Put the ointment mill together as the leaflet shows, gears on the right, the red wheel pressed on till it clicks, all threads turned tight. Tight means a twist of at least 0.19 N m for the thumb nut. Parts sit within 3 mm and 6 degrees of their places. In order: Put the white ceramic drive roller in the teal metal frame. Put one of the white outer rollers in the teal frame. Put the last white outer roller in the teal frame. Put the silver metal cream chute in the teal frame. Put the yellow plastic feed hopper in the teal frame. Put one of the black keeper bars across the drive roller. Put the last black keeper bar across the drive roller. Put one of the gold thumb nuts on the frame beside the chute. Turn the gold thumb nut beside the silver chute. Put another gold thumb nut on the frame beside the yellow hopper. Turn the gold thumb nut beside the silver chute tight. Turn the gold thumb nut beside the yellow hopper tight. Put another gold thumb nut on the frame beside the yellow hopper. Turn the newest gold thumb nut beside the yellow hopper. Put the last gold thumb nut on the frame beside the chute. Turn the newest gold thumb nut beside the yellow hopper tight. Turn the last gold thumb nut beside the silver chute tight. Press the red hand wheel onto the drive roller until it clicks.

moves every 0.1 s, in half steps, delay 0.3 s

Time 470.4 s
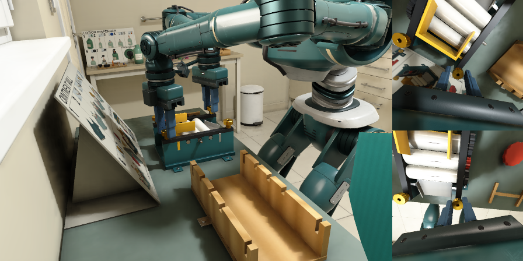C523 R510574461499600500447500585023e482511530 L479575419500600501572501430033e536506370

R501500498502614501500e501490496 L500500500500388500500
R501498498500612500500 L500500500500388500500e498488506
R501498498500612500500 L500500500500388500500
R501498496500612500500 L498498499499388502500
R499498496500614500500 L503502499500386500500
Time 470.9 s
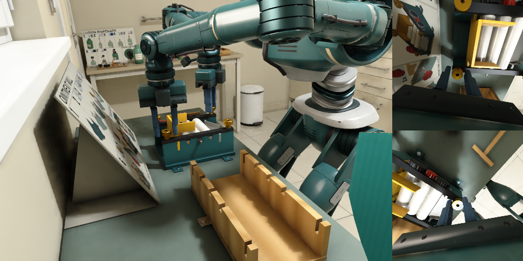C523 R510574461499600500547500588023e482510530 L479575419500600501596500527033e536505371

R499498496500614500500 L500500500502386501500e501486503
R499498496500612500500 L500500500500388500500
R499498496500612500500 L501500498500388500500
R499498496500614500500 L500500500500388500500
R497498495500614500500 L500500500500388500500
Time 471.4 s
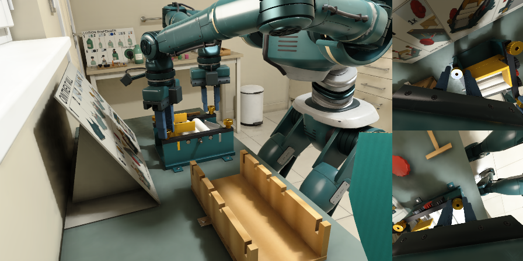C523 R510574461499600501600501504023e482508530 L479574419500600501525499597033e536502372

R497498495500612500500 L498500499500388500500e498486508
R497498495500612500500 L500500500500388500500
R497498497499614502500 L500500500500386500500
R497498497499614502500e501492498 L500500500500388500500
R497498497500612500500 L501502498500388500500
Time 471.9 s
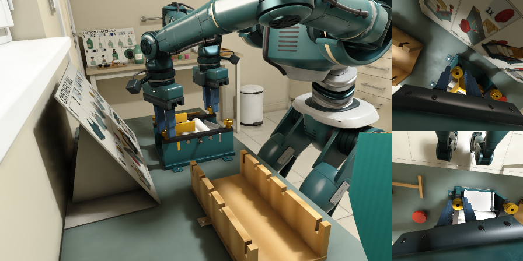C523 R510575461500600501554500416023e482508530 L479574419500600501429499570033e536499373

R497498497500612500500 L500500500500388500500
R497498497502606501500e503490499 L500500500500394500500e501482511
R496498499502566501500 L498500499500434500500
R496498499500524500500 L500500500500476500500
hold
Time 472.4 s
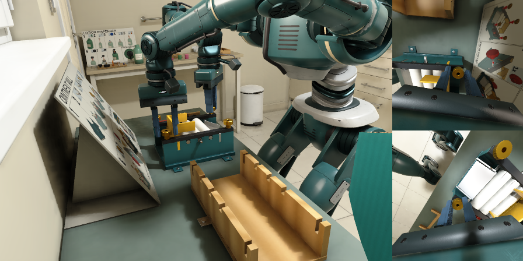C523 R510575461500600499454500411023e482508530 L479574419500600501403500474033e535495375

hold
R496498499500500500510 L500500500500502500467
hold
hold
hold
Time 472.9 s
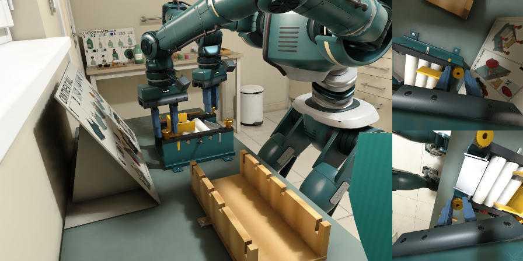C523 R510575461500600500437500422023e482507530 L479574419500600501411500455033e536493376

R502500501500492500500 L502500501501508498500
R500500500500452500500 L502500501501546498500
R500500500500410500500 L502500501500588500500
R500500500499392502500 L500500500500608500500
R502500501499388502500 L500500500500612500500
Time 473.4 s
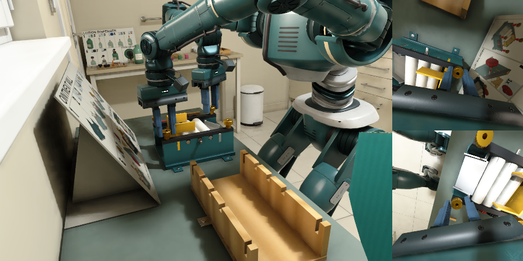C523 R510574461500600500442500418033e482507530 L479574419500600501408500461024e536493376

R502500501500388500500e500498500 L500500500500612500500
R500500500500388500500 L500500500500612500500e499510496
R498500499500388500500 L500500500500612500500
R500500500500386500500 L498500499500612500500
R500502500500386500500 L498500499500614500500
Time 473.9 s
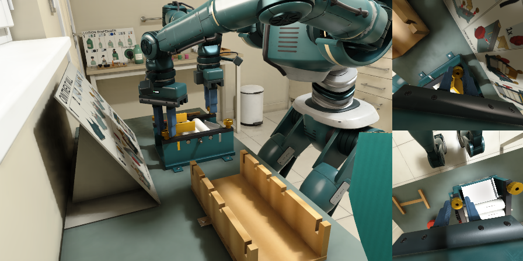C523 R510574461500600500538500407033e482508530 L479574419500600501418499557024e536498373

R500500500498388499500 L497500501500614500500
R500500500498388499500 L497500501500612500500
R499500502500388500500 L497500501500612500500e497506501
R499500502500388500500 L497500501500612500500
R500500500500388500500e500494500 L497500503500612500500
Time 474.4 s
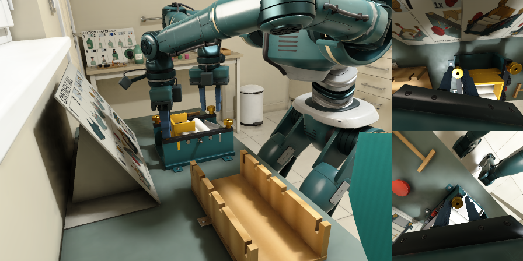C523 R510574461500600500599500487033e482509530 L480574418500600501508499600024e536501372

R500500500498388499500 L499500504499614502500
R500500500500386500500 L499500504500614500500
R497500501500386500500 L499500504500614500500
R500500500500388500500 L499500504502612501500e501504498
R500500500498388499500 L501500504502612501500
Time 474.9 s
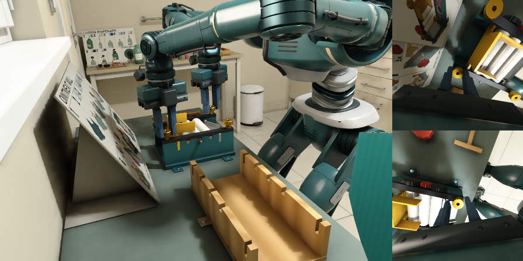C523 R510574461500600500561500579033e482509530 L479575418500600500590500543024e536504371

R500500500498388499500 L501500504502614501500
R500500500500388500500e500496500 L501500504502614501500
R500500500500388500500 L501500504500612500500
R500500500500388500500 L503500505500612500500
R499500502500388500500 L503500505501614498500
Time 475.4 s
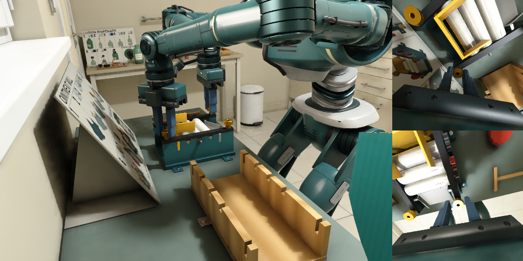C523 R510574461500600500462500592033e482511530 L479575418500600500582501443024e536506370

R500500500499388502500 L503500503501614498500e500500500
R502500501498394499500 L503500503501606498500
R502500501500432500500 L503500503501566498500
L504500501501524498500
hold
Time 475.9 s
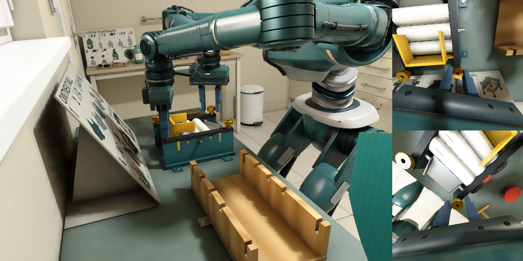C523 R510574461499600500401499514033e482511530 L479575419499600501493501400024e536508370

hold
R500500500500500500467 L504500501501500498510
hold
hold
L500500500500498500500
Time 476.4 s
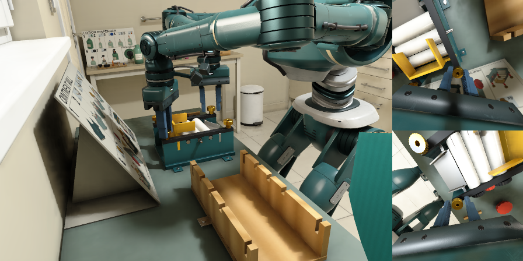C523 R510574461499600500400499494033e482511530 L479575419499600501473501404024e536508370

R498500499500508500500 L498500499500490500500
R498500499500546500500e501494498 L500500500500454500500
R498500499500588500500 L500500500500414500500
R498500499500610500500 L500500500500392500500
R498498499500614500500 L500500500500388500500
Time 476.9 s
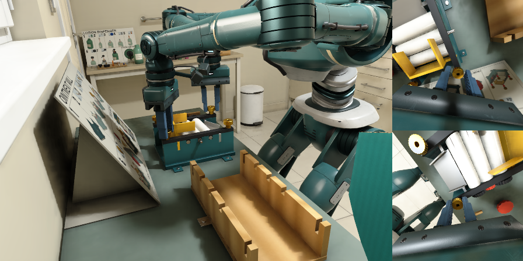C523 R510574461499600500400499500023e482511530 L479574419500600501479501402034e536508370

R500498500500612500500e500494500 L500500500500390500500
R500498500500612500500 L500500500500390500500
R500498500500612500500 L500500500500388500500
R501498498502614501500 L500500500500388500500
R501498498502614501500e501494496 L500500500502390501500e501486503
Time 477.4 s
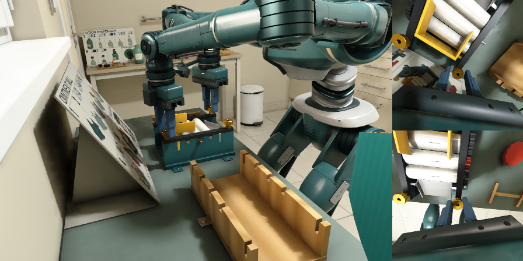C523 R510574461499600500446500584023e482511530 L479574419500600501570501429034e536507370

R501498498500612500500 L500500500502390501500
R501498498500612500500 L500500500500390500500
R501498498500612500500 L500500500500390500500
R501498496500612500500e501490498 L500500500500388500500
R499498496500614500500 L501500498500388500500
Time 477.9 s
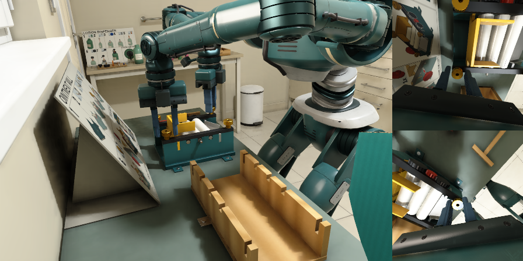C523 R510574461499600500546500589023e482510530 L479575419500600501597500524034e536504371

R499498496500614500500 L500500500500390500500e499488504
R499498496500612500500 L500500500500390500500
R499498496500612500500 L498500499500388500500
R499498496500614500500 L501502498500388500500e498488506
R497498495500614500500 L500500500500390500500
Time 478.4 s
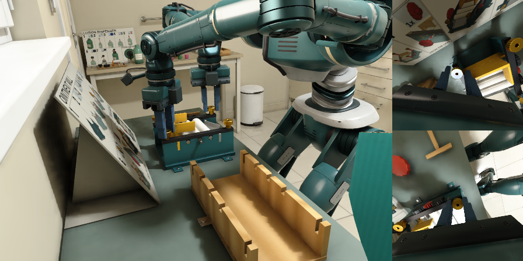C523 R510575461499600501600501504023e482509530 L479574419500600501530499596034e536502372

R497498495500612500500 L500500500500390500500
R497498495500612500500 L500500500500388500500
R497498497499612502500 L500500500500388500500e500484506
R497498497499612502500 L500500500500390500500
R497498497499614502500 L498500499500398500500
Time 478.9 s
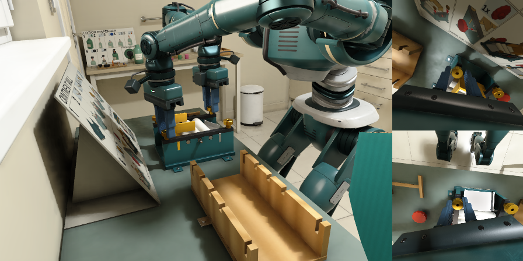C523 R510575461500600501554501416023e482508530 L479575419500600501433499574034e536499373

R497498497499614502500e501488498 L500500500500434500500
R497498497502606501500 L500500500500476500500
R496498499502566501500 L501500498
R496498499500524500500
hold
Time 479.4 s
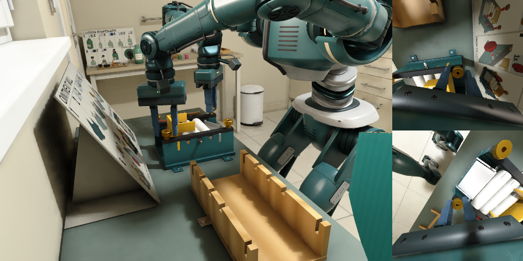C523 R510575461500600500454500411023e482508530 L479574419500600501400500503034e535496374

hold
R496498499500500500510 L500500500500500500467
R496498499500500500509
hold
L500500500
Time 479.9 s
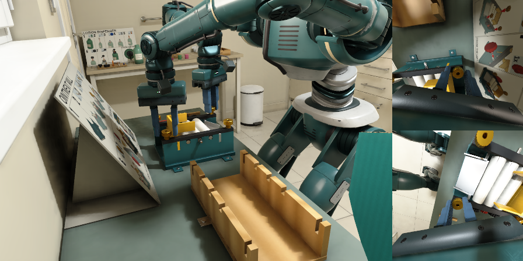C523 R510575461500600500437500422024e482507530 L479574419500600501400500503034e535496374

R502500501500492500500 L500500500500508500500
R502500501499454502500 L500500500500546500500
R500500500499412502500 L500498500500586500500
R500500500500392500500 L500498500500606500500
R500500500500390500500 L500496500500610500500
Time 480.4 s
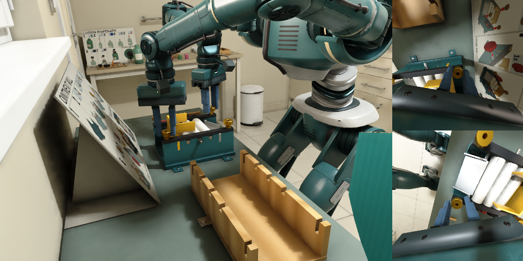C523 R510574461500600500442500418032e482507530 L479575419500600501400500509024e536496374

R500500500500390500500 L500494500500612500500e501506498
R500500500500388500500e501498498 L499494502500612500500
R500500500500388500500 L499494502500610500500
R500498500500388500500 L497494501500610500500
R502500501498390499500 L497494501500612500500
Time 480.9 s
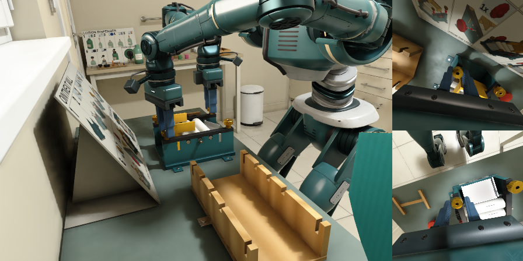C523 R510574461500600500536500407032e482509530 L480575419500600501453499588024e536499372

R502500501498390499500 L497494501500612500500
R499500502498388499500e502496501 L499494502500612500500
R499500502500388500500 L499494504500612500500e503504497
R500500500499390502500 L499494504502610501500
R500500500498390499500 L499494504502610501500
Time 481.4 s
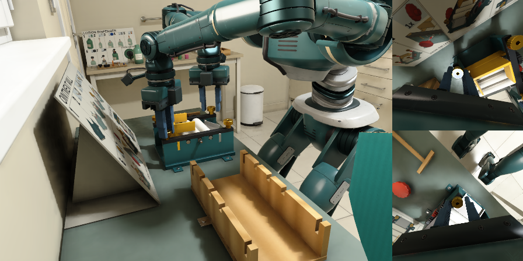C523 R510574461500600500599500484032e482509530 L480575418500600501551499586024e536503371

R500500500498388499500 L499494504502612501500
R500500500500388500500 L499494504502612501500
R502500501500390500500 L501494504500612500500e500500500
R502500501500390500500 L501494504500612500500
R501500503500388500500 L501494504500612500500
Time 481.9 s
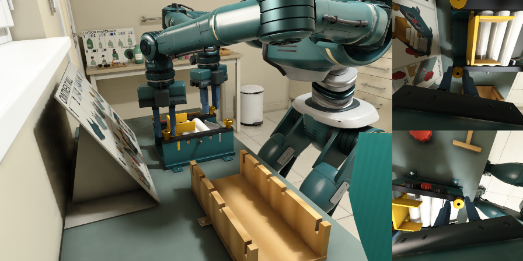C523 R510574461500600500564500577032e482509530 L479575418500600500600500500024e536505371

R500500500500388500500e499496502 L501494504502612501500
R500500500498390499500 L499494502500612500500
R500500500498390499500 L499494502500614500500
R499500502500390500500 L499496502500614500500e500498500
R499500502499396502500 L499496502500606500500
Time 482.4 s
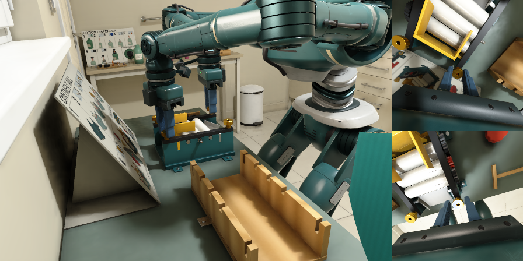C523 R510574461499600500467499594032e482510530 L479574419500600501552501415024e536507370

R500500500500434500500 L499498502500566500500
R500500500500476500500 L501498503500528500500
hold
hold
R500498500500500500467 L501498503500500500510
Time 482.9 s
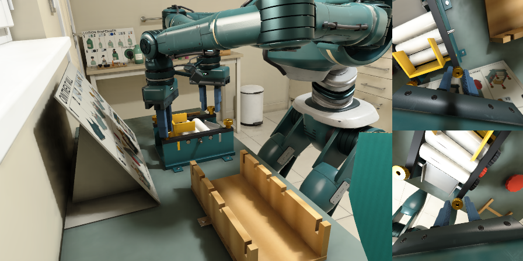C523 R510574461500600500409500542032e482511530 L479574419500600501475501403024e536508370

L501498503500500500509
R500500500
hold
R500500500500508500500 L501498498
R500500500500546500500 L501478498
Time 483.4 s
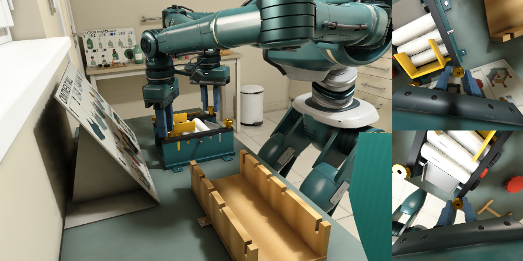C523 R510574461499600500409499541024e482511530 L479574419499600501473500404033e536508370

R500498500500588500500 L503456497
R500498500500608500500e500494500 L518446485500490500500
R500496500500610500500 L536448466501478498500
R500496500500610500500 L556460445501456498500
R501494498500612500500 L573474431500436500500
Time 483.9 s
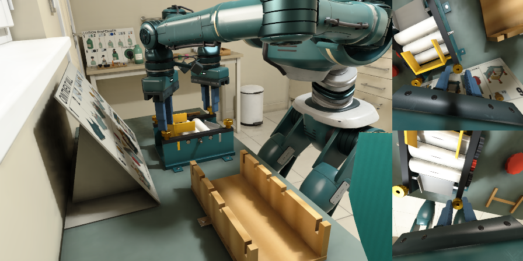C523 R510574461499600500435500576023e482511530 L480567418499600501474500403033e537506370

R501494498500612500500e501492498 L580482423500428500500
R501494498500610500500 L582488422500426500500
R501494498501610498500 L582492422501426498500
R501494496501612498500e501492498 L582494422499426497500
R501494496500612500500 L582494422499426497500
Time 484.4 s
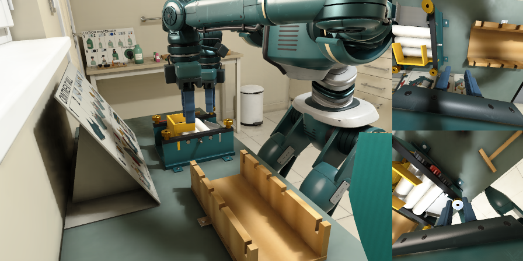C523 R510574461499600500532500595023e482510530 L497559401499600501524501403033e554501356

R501494496500612500500 L582492424500430500500
R499494496500612500500 L574490429500446500500
R499494496500610500500e501492496 L561490442499464497500
R499494496500610500500 L536494466499482497500
R497494495500612500500 L513500487
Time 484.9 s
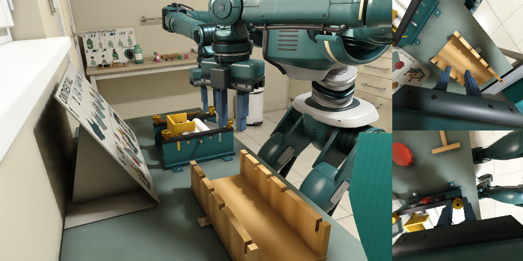C523 R510574461500600501598500521023e482509530 L519557380499600501579501439033e582504345

R497494495497612501500
R497494495499612502500e503488499
R497494495499612502500 Le502494501
R497494495499612502500
R495494496499612502500
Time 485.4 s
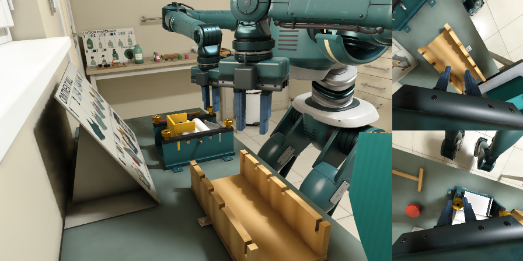C523 R510574461500600501569500427023e482508530 L525556374500600500586500449033e593507343

R495494496500614500500
R499494497500614500500
R501494496500606500500
R501496496500568500500
hold
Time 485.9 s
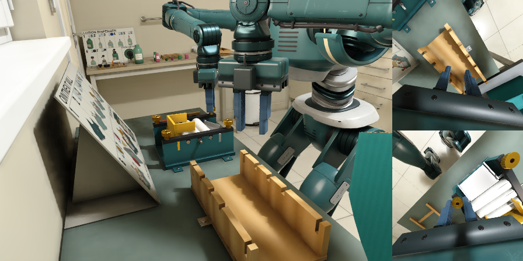C523 R510574461500600500473500404024e482507530 L525556374500600500586500448033e593506343

R499496497
hold
R499496497500502500510 L500500500500500500535
hold
hold
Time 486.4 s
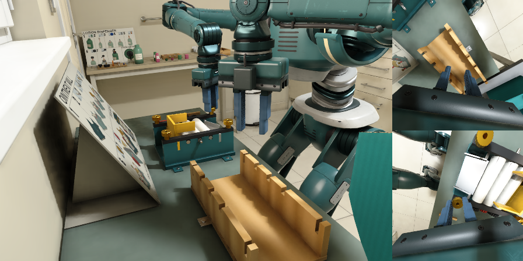C523 R510574461500600500438500422023e482506530 L525556374500600500586500448033e593506343

hold
hold
hold
R500496500 L498500506
R500478500 L481506540499502504500
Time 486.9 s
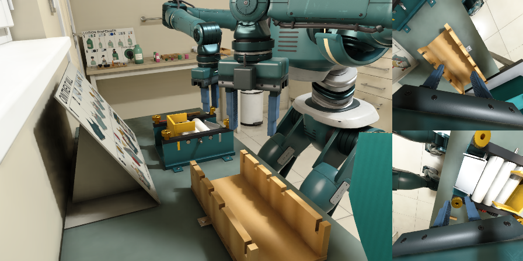C523 R510573461500600500437500422033e482506530 L525556374500600500586500448068e593506343

R499456504 L464514579498506506500
R489448528 L452516600492510510500
R476450553498498499500e511468569 L446516607491512516500
R466460579e516480598 L444514612490514518500
R458470596500498500500 L444510612487516519500
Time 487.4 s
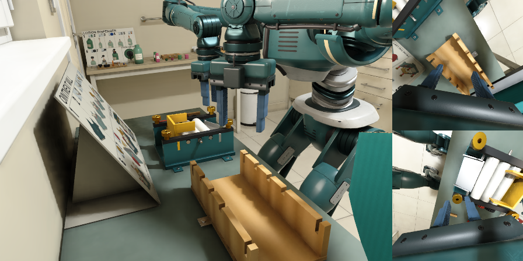C523 R510567462500600500437500422033e483503530 L520558385497600498584501446068e586504344

R455480605500496500500 L444510612487518519500
R454484607 L445508610487518519500e388476573
R455486605502496501500 L445508610486516518500e392474585
R455488605 L443508610486516518500
R454490607502498501500 L445510610486516517500
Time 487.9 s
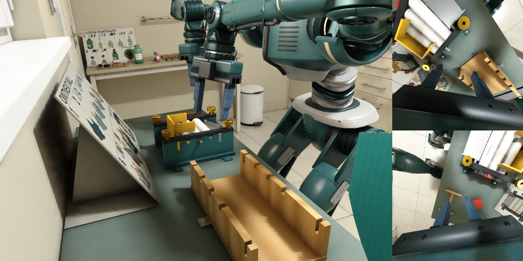C523 R500558485500600499439499421033e488500557 L506561415480597489575507434068e557498355

R454490607500496500500 L445510610484516516500
R454490607 L445512610484516518500
R454490607502498501500 L445514610484514518500
R455490605502496501500 L446516608482514515500
R455490605 L446520607482514515500
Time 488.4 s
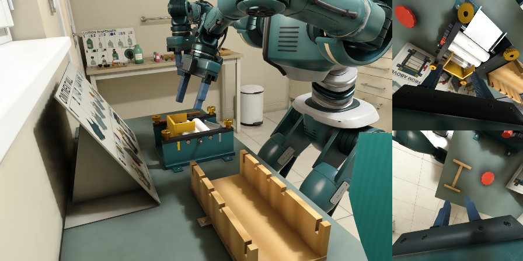C523 R488555514500600499442499419033e506506585 L491564445464591479563508422068e530494383

R455490605502498501500 L446526607482514515500
R456490601502498501500 L448532601483514513500
R464490583 L461540575488510511500
R473492563500498500500 L473544550494504506500e496558558
R478492548 L480546536497504503500e493600523
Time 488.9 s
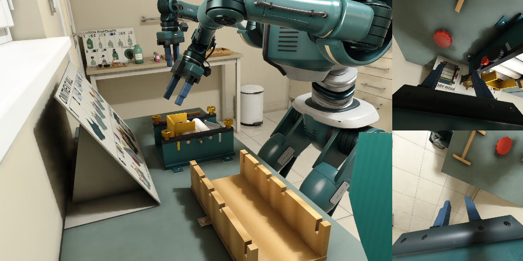C523 R476552542500600499444500417033e523513598 L478570475448581471551502414068e519499418

R486496529e506502502 L487546519497502501500e496600505
Re502500501 L494542504e500570500
L498524499e501532496
hold
hold
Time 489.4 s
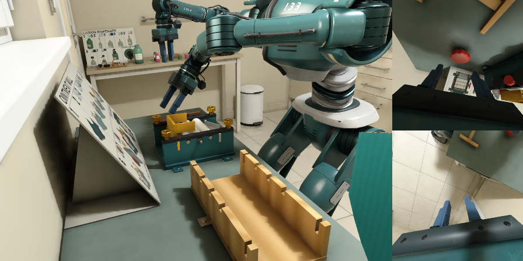C523 R470551556501600499445500417033e528514600 L472582487444577469548500412068e518518433

hold
L496514494
R500500500 L491526489
L491530489
L492526493
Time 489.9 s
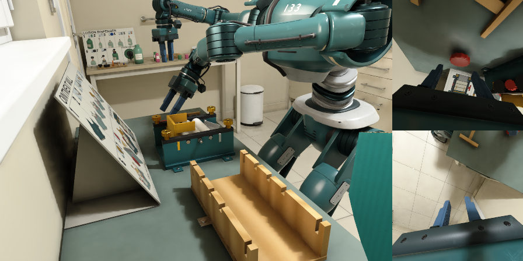C523 R470551556500600499444500417033e528515600 L472584487444577469548500412068e518522433

L493522496
L495520496
L495520496
L493518496
L496512499
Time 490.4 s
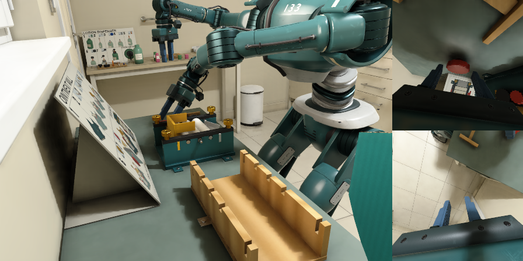C523 R470551556500600500444500417033e528515600 L470591485444577469548500412068e518525432

hold
hold
hold
L500500500500500500460
L500500500500500500460
L500500500500500500460
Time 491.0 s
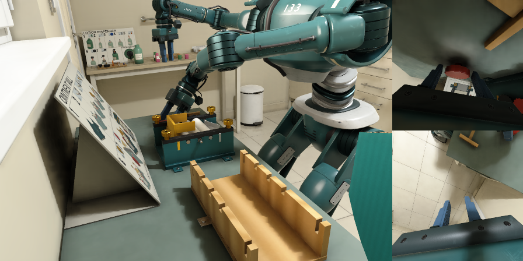C523 R470551556500600500444500417033e528515600 L469594484444577469548500412068e519527432

L500500500500500500460
L500500500500500500490
L500500500500500500490
L500486500500500500490
L500464500
L504442495502498501500
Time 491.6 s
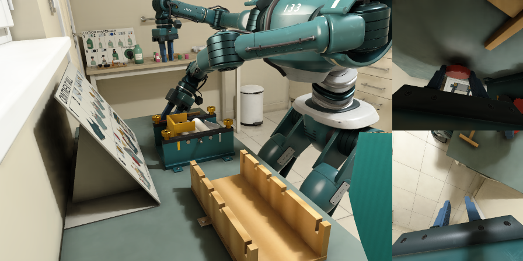C523 R470551556500600500444500417033e528515600 L469594484444577469548500412053e519527432

L513430487506496500500
L528424471519492500500
L547424454540482500500e499472386
L559428435555474499500e511492356
L567438425563468495500
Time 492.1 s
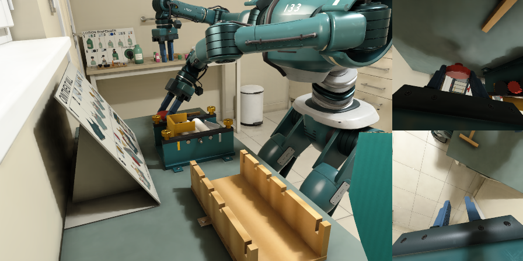C523 R470551556500600499444500417033e528515600 L470583483444577470549502413053e517521428

L567452417566466492500
L567464410567466488500
L565476405566466484500
L562488400566464479500
L557500397563466474500
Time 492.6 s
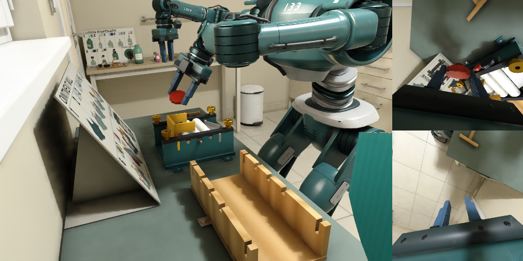C523 R470551556500600499444500417033e528514600 L485565466450587499567538437053e523519392

L551512395562466472500
L545524395562468470500
L540536397561468467500
L530548401558470464500
L519558403557474462500
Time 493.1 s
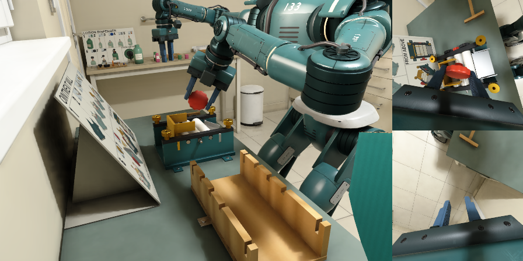C523 R470551556500600499444500417033e528514600 L501562439462585537589545489053e557531354

L505566420547478465500
L492572447531486475500
L485560482517492487500
L485532514
L490508524501500498500
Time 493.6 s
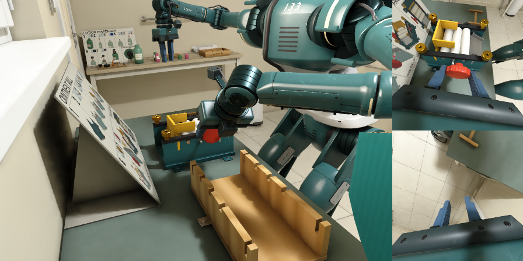C523 R470551555500600499444500417033e528514600 L507575413473568569595508529053e590534345

L495498515
L499498504500500500500
hold
hold
L497498503
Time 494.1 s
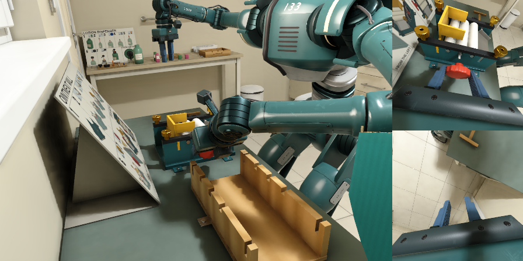C523 R470551556500600499444500417033e528514600 L504583413475564573595500532053e587539346

L494496506
L494496511
L496498511
L496500511
L496500511
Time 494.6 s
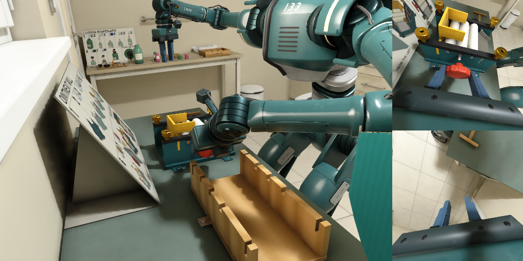C523 R470551556500600500444500417033e528514600 L503583414475564573595500532053e586539347

L497500510
L497500510
hold
hold
hold
